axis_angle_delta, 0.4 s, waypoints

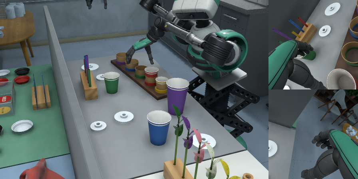R 580 -396 1113, 0 0 -100, 94 -35 0, 76, tips 15 1 125, 21 92 126, 4 92 125, -12 92 122, -27 93 108. L 468 27 928, 0 0 -100, -86 50 0, 96, tips 15 11 123, 21 -104 124, 4 -104 126, -12 -104 121, -28 -103 103. Base. Camera 922 1284 1495, -28 -83 -48, -95 32 0

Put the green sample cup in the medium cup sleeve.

right position: 0.0 0.0 0.0; gripper: 7.6; thumb: 0.0 0.0 0.0; index: 0.0 0.0 0.0; middle: 0.0 0.0 0.0; ring: 0.0 -0.1 0.0; little: 0.0 0.1 0.0
left position: 14.2 -0.7 -0.7; rotation: -0.39 -0.86 0.33 0.2; thumb: 0.0 0.0 0.0; index: 0.0 0.0 0.0; middle: 0.0 0.0 0.0; ring: 0.0 -0.1 0.1; little: 0.0 0.0 0.0
base: 0.0 0.0 0.0
